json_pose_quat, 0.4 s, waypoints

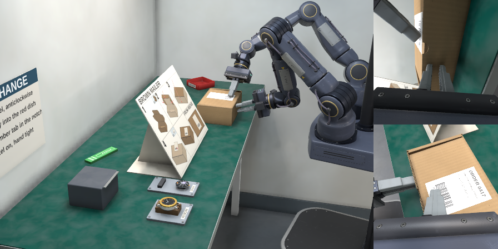R 530 90 93, 4 66 -75, 100 -5 1, 0. L 469 138 57, 92 22 -31, -30 -7 -95, 13. Base. Camera -223 1899 766, 44 -81 -39, -88 -48 0
{"right": {"position": [0.530, 0.090, 0.093], "rotation": [0.241, -0.676, -0.646, -0.258], "gripper": 0.000}, "left": {"position": [0.469, 0.138, 0.057], "rotation": [0.462, -0.635, 0.502, -0.362], "gripper": 0.013}, "base": [0.000, 0.000, 0.000]}

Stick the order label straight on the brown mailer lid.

{"right": {"position": [0.570, 0.114, 0.105], "rotation": [0.244, -0.676, -0.648, -0.252]}, "left": {"position": [0.470, 0.138, 0.057], "rotation": [0.462, -0.636, 0.502, -0.362]}}
